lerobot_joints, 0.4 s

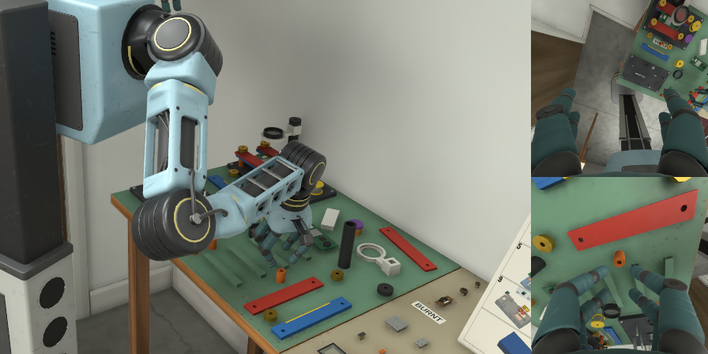R joints -46 20 30 133 -135 87 32, 237 -354 55, 14 17 -98, -79 61 0, 26, tips 19 -21 131, 19 21 131, -19 21 131, -19 -21 131. L joints 127 36 -97 104 -57 97 -22, 397 107 439, 0 0 -100, 0 -100 0, 112, tips 19 66 131, 19 -66 131, -19 -66 131, -19 66 131. Torso joints 755. Base. Camera -737 -825 759, 79 42 -45, 50 -86 8
{"right_j1.pos": -46.4, "right_j2.pos": 20.3, "right_j3.pos": 29.6, "right_j4.pos": 133.3, "right_j5.pos": -134.9, "right_j6.pos": 87.2, "right_j7.pos": 31.9, "right_grip.pos": 23, "right_thumb_x.pos": 18.6, "right_thumb_y.pos": -21.5, "right_thumb_z.pos": 131.2, "right_index_x.pos": 18.6, "right_index_y.pos": 20.9, "right_index_z.pos": 130.8, "right_middle_x.pos": -18.6, "right_middle_y.pos": 20.9, "right_middle_z.pos": 130.8, "right_ring_x.pos": -18.6, "right_ring_y.pos": -21.0, "right_ring_z.pos": 130.8, "left_j1.pos": 127.5, "left_j2.pos": 36.3, "left_j3.pos": -97.5, "left_j4.pos": 103.9, "left_j5.pos": -57.2, "left_j6.pos": 97.4, "left_j7.pos": -22.2, "left_grip.pos": 100, "left_thumb_x.pos": 18.6, "left_thumb_y.pos": 66.1, "left_thumb_z.pos": 131.0, "left_index_x.pos": 18.6, "left_index_y.pos": -66.1, "left_index_z.pos": 131.1, "left_middle_x.pos": -18.6, "left_middle_y.pos": -66.1, "left_middle_z.pos": 131.0, "left_ring_x.pos": -18.6, "left_ring_y.pos": 66.1, "left_ring_z.pos": 131.0, "t1.pos": 755.5, "forward.pos": 0.0, "left.pos": 0.0, "turn_left.pos": 0.0}

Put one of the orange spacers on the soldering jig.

{"right_j1.pos": -46.2, "right_j2.pos": 20.0, "right_j3.pos": 28.1, "right_j4.pos": 131.2, "right_j5.pos": -136.1, "right_j6.pos": 85.1, "right_j7.pos": 31.1, "right_grip.pos": 24, "right_thumb_x.pos": 18.6, "right_thumb_y.pos": -21.7, "right_thumb_z.pos": 131.3, "right_index_x.pos": 18.6, "right_index_y.pos": 21.3, "right_index_z.pos": 130.9, "right_middle_x.pos": -18.6, "right_middle_y.pos": 21.3, "right_middle_z.pos": 130.9, "right_ring_x.pos": -18.6, "right_ring_y.pos": -21.3, "right_ring_z.pos": 130.9, "left_j1.pos": 127.5, "left_j2.pos": 36.3, "left_j3.pos": -97.5, "left_j4.pos": 103.9, "left_j5.pos": -57.2, "left_j6.pos": 97.4, "left_j7.pos": -22.2, "left_grip.pos": 100, "left_thumb_x.pos": 18.6, "left_thumb_y.pos": 66.1, "left_thumb_z.pos": 131.0, "left_index_x.pos": 18.6, "left_index_y.pos": -66.1, "left_index_z.pos": 131.1, "left_middle_x.pos": -18.6, "left_middle_y.pos": -66.1, "left_middle_z.pos": 131.1, "left_ring_x.pos": -18.6, "left_ring_y.pos": 66.1, "left_ring_z.pos": 131.0, "t1.pos": 755.5, "forward.pos": 0.0, "left.pos": 0.0, "turn_left.pos": 0.0}
